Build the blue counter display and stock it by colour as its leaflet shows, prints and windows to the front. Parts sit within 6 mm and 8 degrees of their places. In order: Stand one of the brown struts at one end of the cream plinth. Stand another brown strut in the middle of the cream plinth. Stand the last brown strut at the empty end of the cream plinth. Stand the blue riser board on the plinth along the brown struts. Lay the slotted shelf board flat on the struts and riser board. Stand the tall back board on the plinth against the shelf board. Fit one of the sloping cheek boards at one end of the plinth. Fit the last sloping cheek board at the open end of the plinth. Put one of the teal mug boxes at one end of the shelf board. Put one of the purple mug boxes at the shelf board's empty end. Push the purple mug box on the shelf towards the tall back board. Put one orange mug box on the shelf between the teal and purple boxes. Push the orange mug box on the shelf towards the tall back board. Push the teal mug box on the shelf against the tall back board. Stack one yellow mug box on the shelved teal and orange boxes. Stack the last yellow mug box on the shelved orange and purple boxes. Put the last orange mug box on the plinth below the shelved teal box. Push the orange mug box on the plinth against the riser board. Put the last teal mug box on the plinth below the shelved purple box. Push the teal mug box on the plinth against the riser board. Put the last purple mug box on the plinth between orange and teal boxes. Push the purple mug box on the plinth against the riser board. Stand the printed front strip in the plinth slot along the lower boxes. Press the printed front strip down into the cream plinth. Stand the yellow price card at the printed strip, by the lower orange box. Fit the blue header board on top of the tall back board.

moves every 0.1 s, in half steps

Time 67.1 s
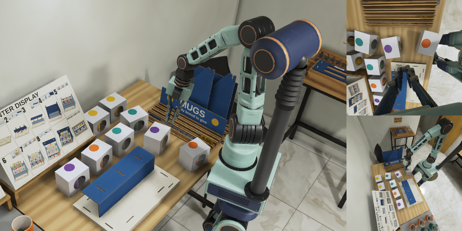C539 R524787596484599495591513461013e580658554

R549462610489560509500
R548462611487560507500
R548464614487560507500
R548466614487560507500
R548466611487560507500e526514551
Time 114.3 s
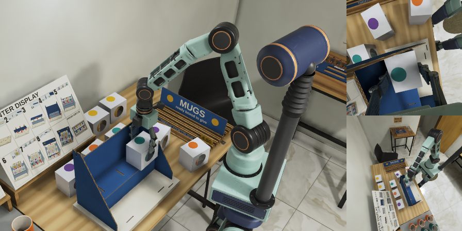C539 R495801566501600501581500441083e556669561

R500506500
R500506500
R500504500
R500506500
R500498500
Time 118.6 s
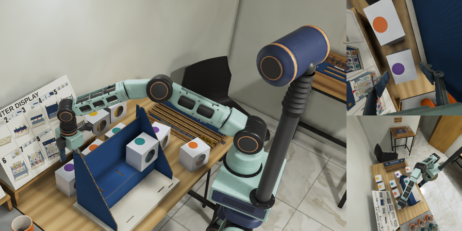C539 R425819547501600500578499438097e507719552

R501506501e501500504
Re501498501
R500500500
hold
hold
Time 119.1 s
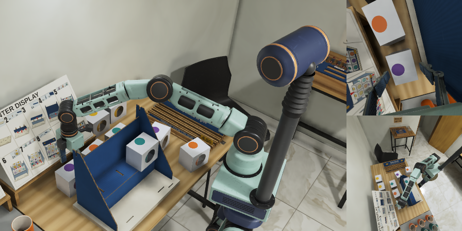C539 R425820547500600500578500438097e507720553

R499520501
R496538504501498501500
R497542503
R499532501500500500493
R497518503
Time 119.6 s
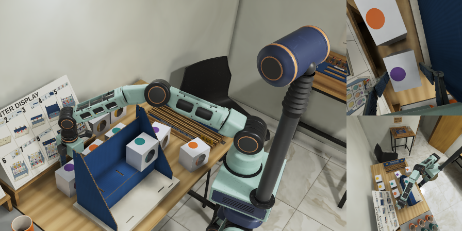C539 R424828547500600500579500438095e505725553

R496506504
hold
hold
R500500500500500500491
hold
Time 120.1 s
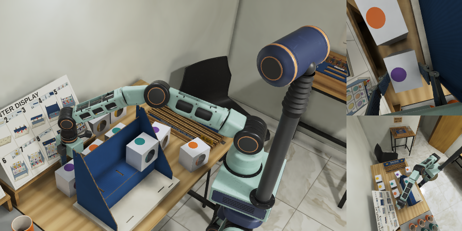C539 R424829548500600500579500438084e505726553

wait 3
R500500500500500500497
hold
hold
R500476500
R500446500
R504410499
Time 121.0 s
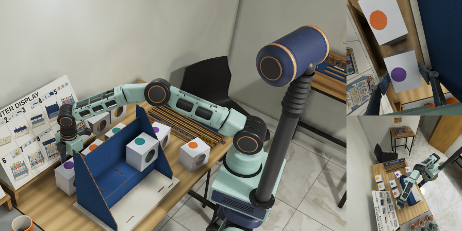C539 R423823548500600500579500438083e506723553

R511392497500498500500
R514380497
R518380498
R518382498500498497500
R518380498
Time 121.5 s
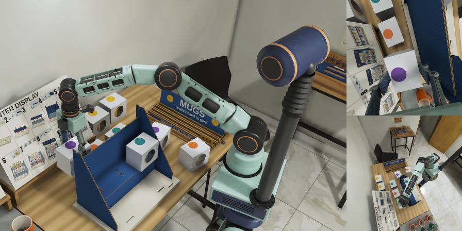C539 R428793547500600500579500439083e513705552

R520380497e525454497
R524382495500498497500e525458497
R528384491e527456493
R537390483499498499500e534452491
R558414467497498497500
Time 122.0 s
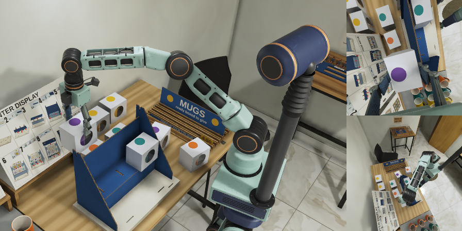C539 R435761545502600500580499441083e521691551

R574440450497498494500
R584470434497500494500
R587494425497500494500
R577520430
R559542440
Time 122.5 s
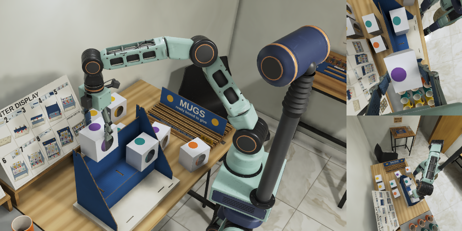C539 R457755528505600498581495441083e538674547

R536576457500500500500
R515598476503500503500
R504606490503500503500
R500604494501500504500
R500592497501500504500
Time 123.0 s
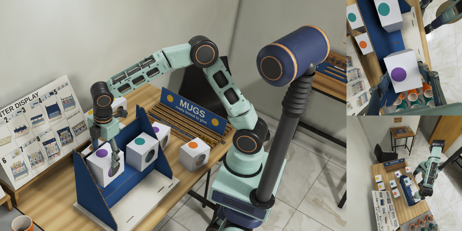C539 R462781522502600500581498441083e537675546

R500580497
R499566499501502501500
R500554500
R501540501500500500500
R500528500
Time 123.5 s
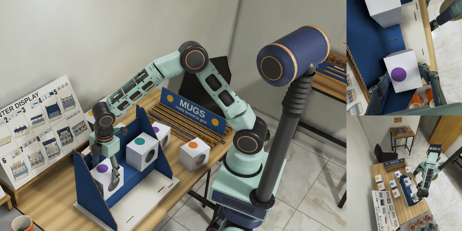C539 R462799521501600501580500440083e530681546

R500512500
R501504499
R500498500
hold
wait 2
R499498499
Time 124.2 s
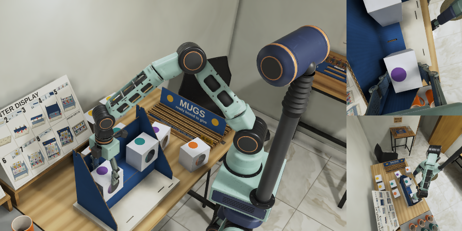C539 R462801521501600501580500441083e529682546

R496502499
R491504497
R493504499
R497504500
R500506500e496506507
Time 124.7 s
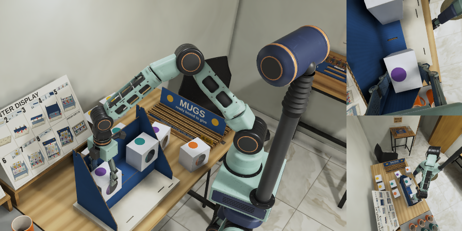C539 R460802521501600501580500441083e528683546

R500506500
R501506501
R500498500
hold
hold
hold
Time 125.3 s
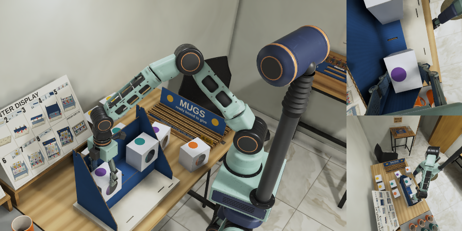C539 R460803521501600501580500441083e527684547

hold
hold
R501500499500500500508
hold
hold
hold
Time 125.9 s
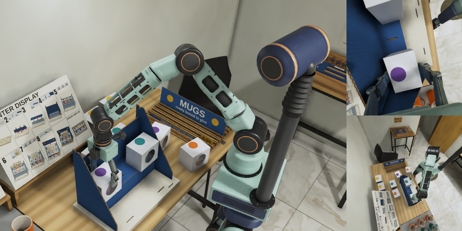C539 R460803521501600501580500441091e527683546

R500496500503500503500
R503484500509500511500
R504476499514500520500
R506474497520500525500
R503480497517500522493
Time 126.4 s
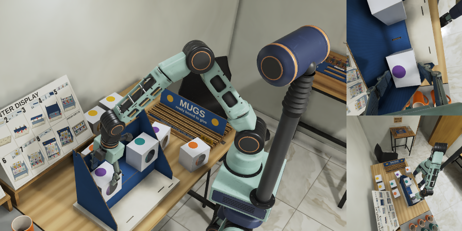C539 R461798520485598512579519442091e534676540

R496488501510500513500
R489496509503500503482
R486500511
R489500511
R490500507
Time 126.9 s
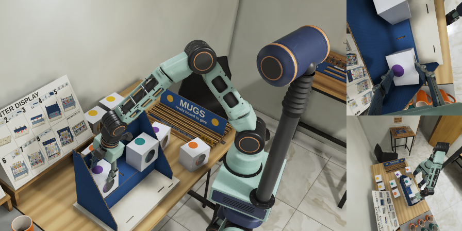C539 R459797522483597514578523442073e535675537

R493500504
hold
hold
R511482491
R527464487
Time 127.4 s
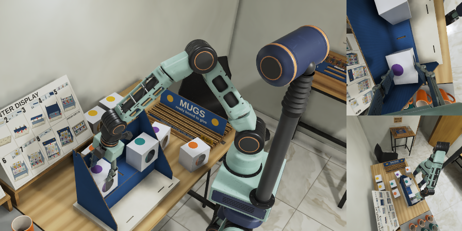C539 R459794522482597514578523442072e536674537

R549458495499500499500
R567464512497502494525
R582476539496506490500
R595488560494506489500
R601498574493506487500
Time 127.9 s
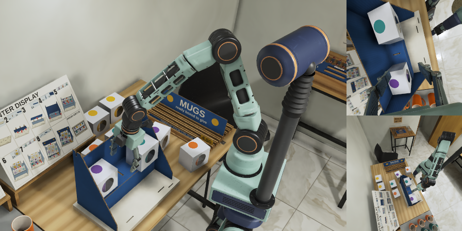C539 R481787531489599511577516439097e553664539

R603502575493508487500
R601502577494508486500
R601502577494508486500
R601504577494508486500
R598506577496508487500
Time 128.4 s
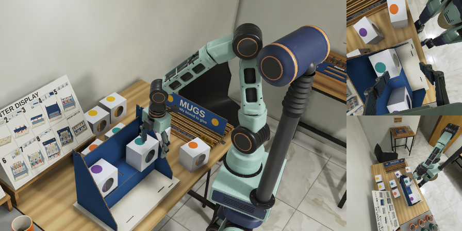C539 R509788551501600505574503432097e571659539

R598512580496508487500
R597518581496508490500
R591530581497506494500
R586542581499504499500
R584554580500504503500
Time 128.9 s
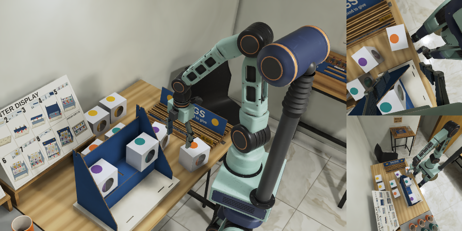C539 R534796573505600500570497428097e577658541

R581558577501504504500
R579560574501504504500
R574564570501504504500
R559568555501504504500
R539564535
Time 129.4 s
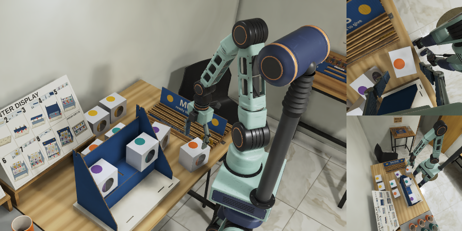C539 R553814590500600499567500426097e576663560

R519550518
R503534506
R499518501
R499508501
hold
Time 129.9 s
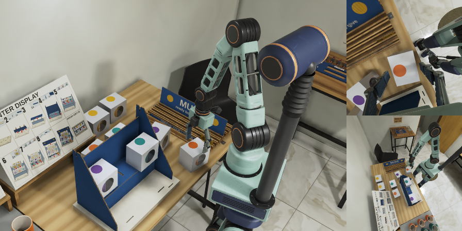C539 R554820591500600500567500426097e573667569

hold
hold
R497518497
R494536497
R494542500
R499534501
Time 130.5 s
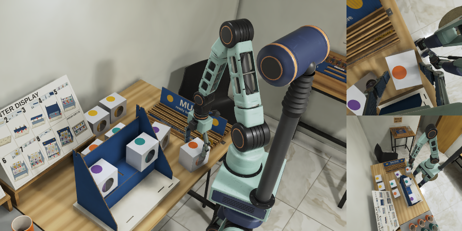C539 R553826591500600500567500426097e567671574

R500518500
R500506500
hold
R500500500500500500483
hold
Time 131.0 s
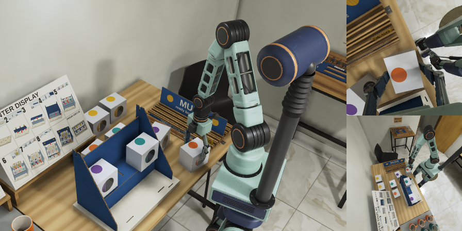C539 R553829591500600500567500426096e566673576

hold
hold
hold
hold
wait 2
R499472499
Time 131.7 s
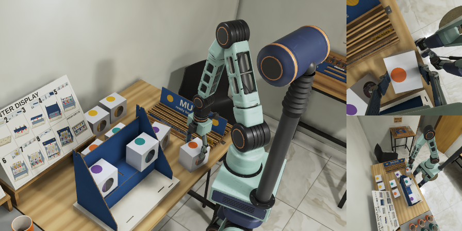C539 R553828591500600500567500426083e566673576

R496442496
R486414480496496496500
R473398462491494492500
R460394450491492489500
R455400440491490489500
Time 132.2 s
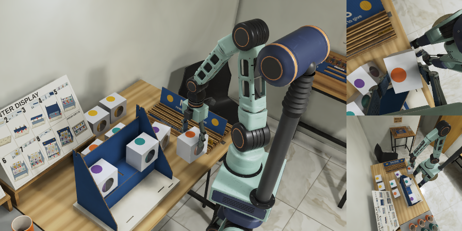C539 R547803582507600495570492429083e576661555

R448406436489488489500
R441412434490490490500
R427420437491492492500
R417428439493492496500
R410430440494492500500
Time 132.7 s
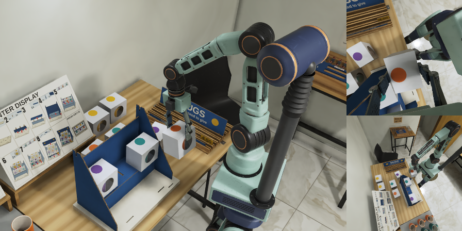C539 R528781566515598490575482436083e578658540

R410432440496492501500
R406440442497494506500
R399450446502496510500
R393462452506496511500
R388476457509498511500
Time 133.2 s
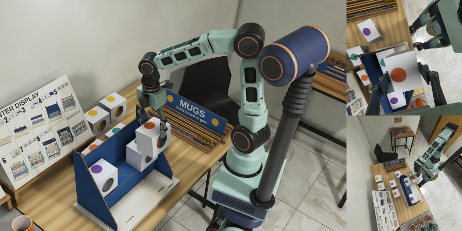C539 R501768551510599494579488440083e572659540

R384488462509498511500
R389498467509498511500
R413514474506498511500
R439530482504500510500
R469536492503500506500
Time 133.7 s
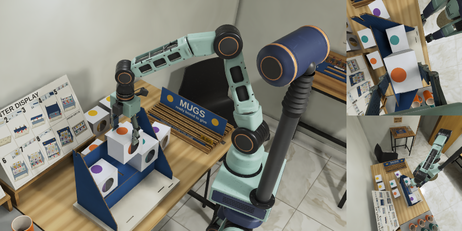C539 R477771544502600501580499441083e557664546

R490532499
R501518501
hold
hold
hold
hold
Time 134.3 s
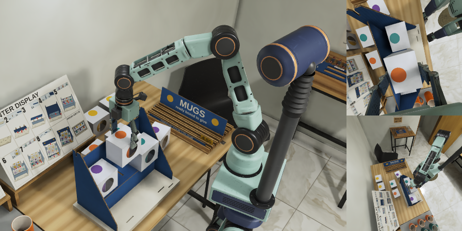C539 R477775544501600501581499441083e554665547

R501510501
R504522501500502500500
R504542501
R503556500
R500564500e471518519
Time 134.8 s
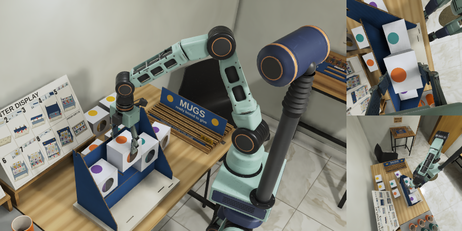C539 R478784544501600501580499440083e551667548

R501566499e469522520
R500564500
R501558499
R500542500
R501528501
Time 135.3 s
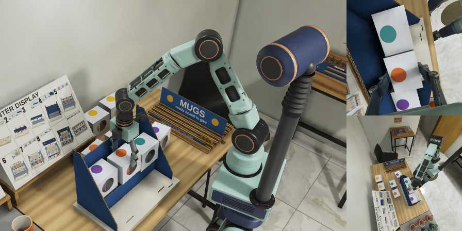C539 R478799544501600501580499440083e543673552

R501512501
hold
hold
hold
R500502500
R500506500
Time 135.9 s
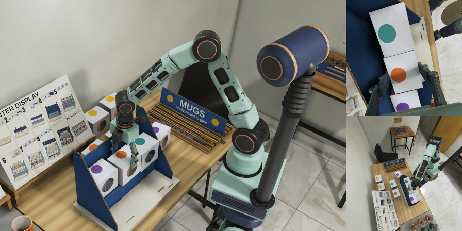C539 R478802544501600501580499440083e542674553

R500508500
R500506500
R500498500
hold
hold
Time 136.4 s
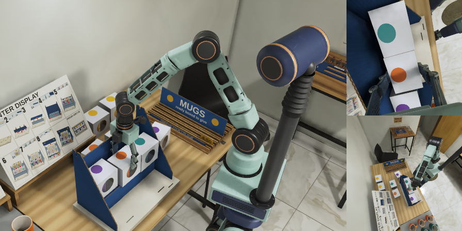C539 R478803544501600501580499440083e541674553

hold
hold
hold
R500500500500500500508
hold
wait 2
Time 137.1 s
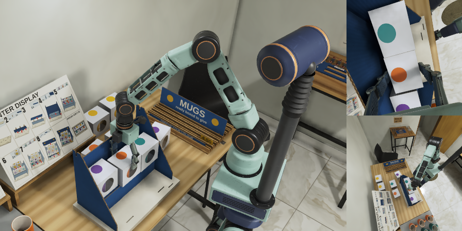C539 R478803544501600501580499440091e541674553

R501498499501500501500
R503488497507500510500
R504478499513500518500
R507474499519500524500
R506478497519500524493
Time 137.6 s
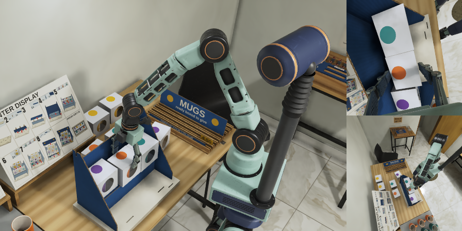C539 R479799544489599509579514441091e548668546

R497486500513500515500
R490494507504500504482
R486498511
R487500510
R490500507
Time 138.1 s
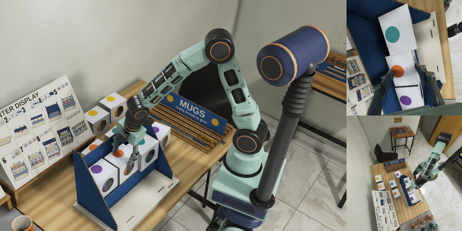C539 R477797545483597514578523442072e550667542

R492500506
hold
R499500501
hold
hold
R516500496
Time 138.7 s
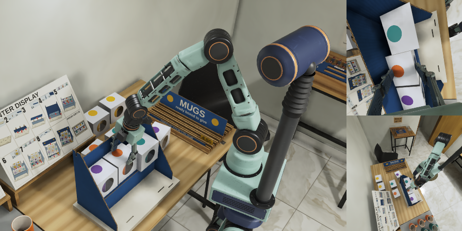C539 R476797546483597514578522442072e549667543

R532498495
R551492511
R564490532
R570494552
R564498560
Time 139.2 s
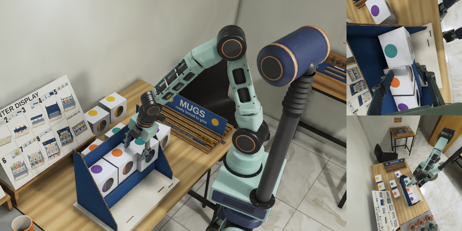C539 R490796552482597514578523442072e560662542

R554504559
R542508552
R519506538501498499500
R499504527
R486502520
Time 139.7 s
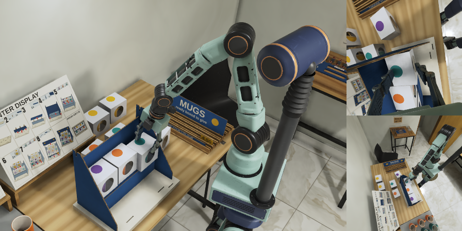C539 R498797564482597514579523443072e565661544

R483500517
R479498516
R480500514
R483500512
R486500509
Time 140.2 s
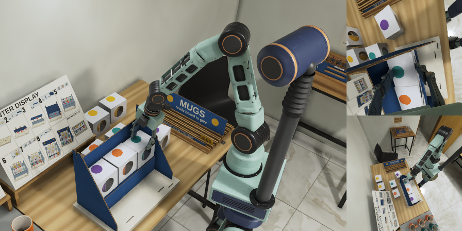C539 R493797568483598514579522442072e562663548

R490500507
R494500503
hold
hold
R510484493
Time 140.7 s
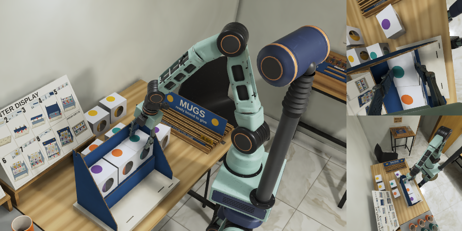C539 R492797569483597514579522443072e561663548

R518468487
R518464487
R510470493
R503484497
hold
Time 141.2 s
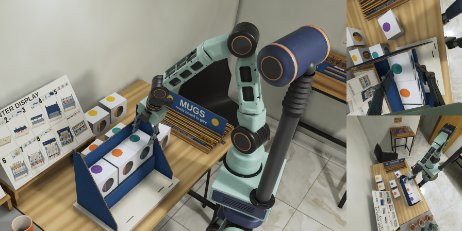C539 R495790567483597515579523443072e569660543

hold
hold
hold
R500500494 B501498500
R500500489 B503495500
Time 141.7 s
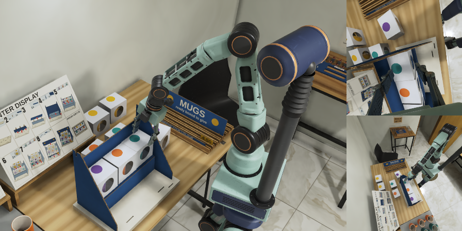C539 R495790566483597515579523442072e568660543

R500500483 B504492500
R501500479 B505490500
R503500475 B505488500
R501500473 B506487500
R501500473 B506487500
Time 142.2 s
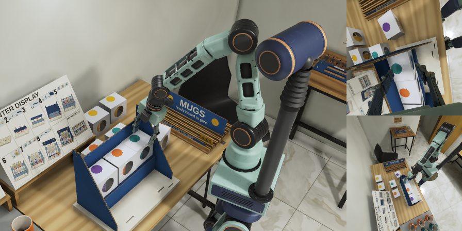C539 R495790567483597515579523443072e569659547

R501500473 B506488501
R501500473 B506489501
R501500476 B505490500
R500502483 B504492500
R501500487 B503494500
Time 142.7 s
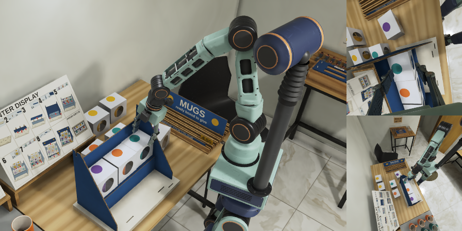C539 R495790567483597515579523443072e569659552

R500500492 B502496500
R500500497
hold
hold
hold
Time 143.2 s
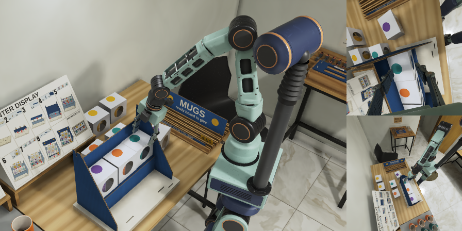C539 R495790567483597515579523443072e569659553

R499476501499500499500
R496446504499500496500
R490416518498500490500
R481400537496500484529
R472400562494500486500
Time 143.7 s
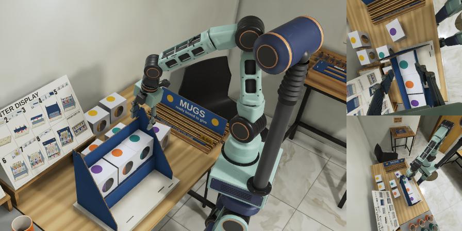C539 R492770573491599512580515442074e574658550

R468412587496500490500
R470438605497500494500
R470464619
R470506622
R466538621500502500500
